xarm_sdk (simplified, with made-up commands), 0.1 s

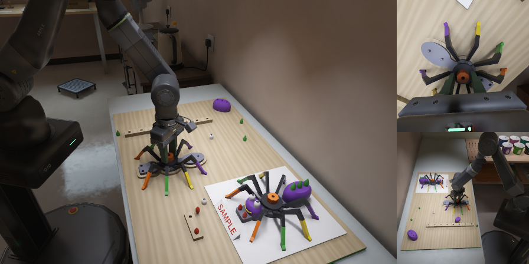R 510 61 860, 0 0 -100, -33 -94 0, 37. Base. Camera 708 -548 1399, -14 81 -57, 98 19 2
arm.set_servo_cartesian([509.6, 61.0, 859.8, -180.0, -0.2, -19.3])
arm.set_gripper_position(289)
base.move(0.0, 0.0, 0.0)

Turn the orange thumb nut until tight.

arm.set_servo_cartesian([509.6, 61.2, 858.9, -180.0, -0.1, -19.3])
arm.set_gripper_position(3)
base.move(-0.2, 0.1, 0.0)
